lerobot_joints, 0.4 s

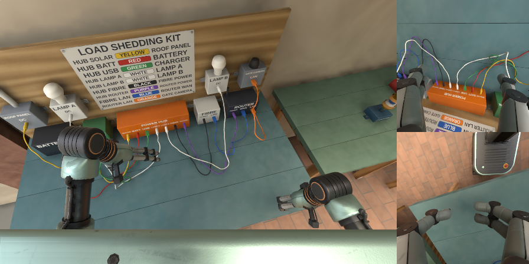R joints -31 31 119 26 -85 -76, 261 -339 77, 0 0 -100, 0 100 0, 36, tips 0 -27 130, 12 26 130, -12 26 130. L joints -11 7 132 18 -108 -67, 372 209 212, 20 -19 -96, -20 95 -23, 126, tips 0 75 145, 12 -74 147, -12 -74 147. Torso joints 910. Base. Head 0 58. Camera 120 -1 817, 52 0 -85, 0 -100 0
{"right_j1.pos": -30.8, "right_j2.pos": 31.0, "right_j3.pos": 118.7, "right_j4.pos": 26.4, "right_j5.pos": -84.6, "right_j6.pos": -75.7, "right_grip.pos": 29, "right_thumb_x.pos": 0.0, "right_thumb_y.pos": -27.2, "right_thumb_z.pos": 129.7, "right_index_x.pos": 11.5, "right_index_y.pos": 25.9, "right_index_z.pos": 130.5, "right_middle_x.pos": -11.5, "right_middle_y.pos": 26.2, "right_middle_z.pos": 130.3, "left_j1.pos": -10.8, "left_j2.pos": 6.8, "left_j3.pos": 132.0, "left_j4.pos": 18.0, "left_j5.pos": -107.9, "left_j6.pos": -67.3, "left_grip.pos": 100, "left_thumb_x.pos": 0.0, "left_thumb_y.pos": 74.9, "left_thumb_z.pos": 145.4, "left_index_x.pos": 11.5, "left_index_y.pos": -73.7, "left_index_z.pos": 146.8, "left_middle_x.pos": -11.5, "left_middle_y.pos": -73.7, "left_middle_z.pos": 146.8, "t1.pos": 910.1, "forward.pos": 0.0, "left.pos": 0.0, "turn_left.pos": 0.0, "pan.pos": 0.0, "tilt.pos": 58.5}

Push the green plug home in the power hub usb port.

{"done": true}
